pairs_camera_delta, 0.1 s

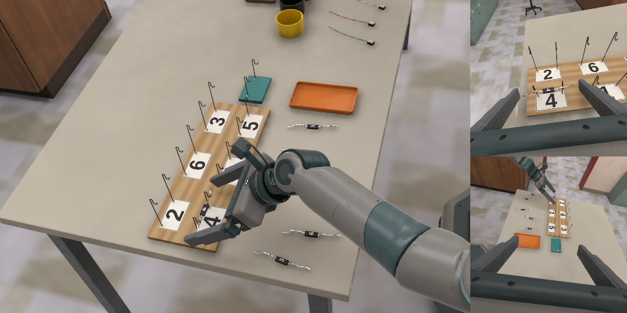R 145 -458 1150, -24 97 9, -92 -25 29, 128. L -56 101 1047, -62 29 73, 32 -75 58, 128. Camera 1697, -16 -64 -75

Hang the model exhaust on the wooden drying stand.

R: position x=+0 y=+0 z=+0 rotation rx=+0.0 ry=+0.0 rz=+0.1 | L: position x=+13 y=-9 z=-19
